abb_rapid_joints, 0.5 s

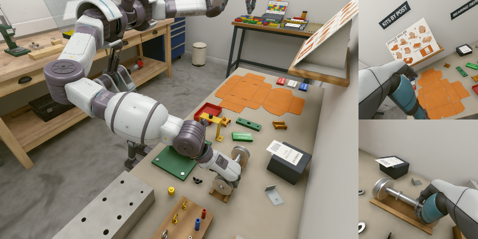R joints 97 64 -87 71 90 -38 16, 851 -552 35, 3 22 -98, 99 -11 1, 0, tips 24 58 150, 32 72 154, 9 58 152. L joints 110 43 -48 115 68 -111 57, 660 163 462, 0 0 -100, -100 0 0, 119, tips 22 14 152, 30 -130 154, 6 -130 154. Torso joints 481. Base. Camera 875 -1007 656, -32 71 -63, 91 42 0
T_ROB_R: MoveAbsJ [97.4,64.0,-86.8,71.0,89.9,-38.4,16.1], vmax, fine, tool0;
T_ROB_R: g_MoveTo 0.0;
T_ROB_R: Set_thumb [23.9,57.8,149.8];
T_ROB_R: Set_index [31.6,72.5,153.8];
T_ROB_R: Set_middle [8.5,57.6,152.2];
T_ROB_L: MoveAbsJ [109.9,42.6,-48.0,114.6,67.9,-111.4,57.1], vmax, fine, tool0;
T_ROB_L: g_MoveTo 119.0;
T_ROB_L: Set_thumb [21.5,13.6,151.9];
T_ROB_L: Set_index [29.9,-129.6,153.6];
T_ROB_L: Set_middle [5.8,-130.1,154.5];
Set_torso [480.6];
Set_base [0.0,0.0,0.0];

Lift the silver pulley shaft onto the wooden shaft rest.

T_ROB_R: MoveAbsJ [95.8,63.3,-86.8,70.2,89.2,-36.9,16.5], vmax, fine, tool0;
T_ROB_R: Set_thumb [24.0,85.8,134.7];
T_ROB_R: Set_index [29.7,52.7,146.0];
T_ROB_R: Set_middle [7.6,54.5,151.1];
T_ROB_L: MoveAbsJ [109.8,42.6,-48.1,114.5,67.8,-111.4,57.1], vmax, fine, tool0;
Set_base [-0.1,0.0,0.0];
